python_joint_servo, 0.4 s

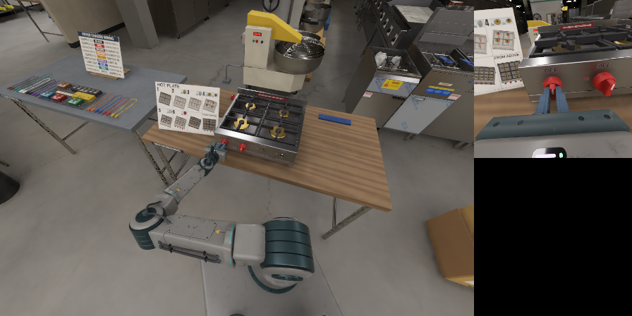R joints -70 101 -66 103 44 -5 61, 674 46 107, 79 -53 -31, -55 -83 0, 11. Torso joints 603. Base. Head -14 52. Camera -2 131 848, 60 -15 -78, -24 -97 0
arm.servo_j([-1.220, 1.757, -1.154, 1.795, 0.764, -0.085, 1.069])
arm.gripper.move(0.011)
torso.move(0.603)
base.move(0.000, 0.000, 0.000)
head.move(-0.244, 0.902)

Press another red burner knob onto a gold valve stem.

arm.servo_j([-1.226, 1.754, -1.150, 1.803, 0.764, -0.088, 1.070])
arm.gripper.move(0.026)
base.move(0.000, 0.000, 0.003)
head.move(-0.246, 0.902)
